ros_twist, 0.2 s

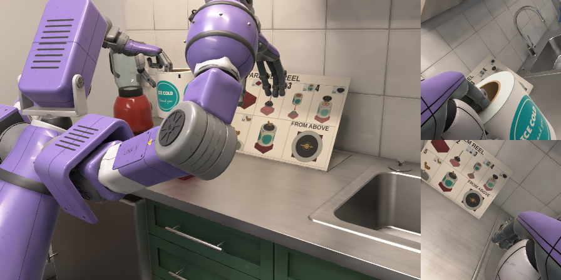R 353 -386 307, 0 0 -100, 100 0 0, 96, tips 15 -12 123, 21 106 124, 4 106 125, -13 107 122. L 480 35 292, 25 -20 -95, -73 61 -32, 24, tips 18 -27 124, 25 -66 126, 8 -66 126, -10 -43 55. Base. Camera -388 -886 482, 73 62 -29, 64 -77 -4

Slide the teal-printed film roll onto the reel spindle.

right_twist: {linear: {x: 0.000, y: 0.000, z: 0.000}, angular: {x: 0.00, y: 0.00, z: 0.00}}
right_gripper: {position: 0.096}
right_thumb: {thumb_x: 0.000, thumb_y: 0.000, thumb_z: 0.000}
right_index: {index_x: 0.000, index_y: 0.000, index_z: 0.000}
right_middle: {middle_x: 0.000, middle_y: 0.000, middle_z: 0.000}
right_ring: {ring_x: 0.000, ring_y: 0.000, ring_z: 0.000}
left_twist: {linear: {x: 0.000, y: -0.003, z: -0.230}, angular: {x: 0.00, y: 0.00, z: 0.00}}
left_gripper: {position: 0.009}
left_thumb: {thumb_x: 0.000, thumb_y: 0.000, thumb_z: 0.000}
left_index: {index_x: 0.000, index_y: 0.000, index_z: 0.000}
left_middle: {middle_x: 0.000, middle_y: 0.000, middle_z: 0.000}
left_ring: {ring_x: 0.000, ring_y: 0.000, ring_z: 0.000}
cmd_vel: {linear: {x: 0.000, y: 0.000}, angular: {z: 0.00}}
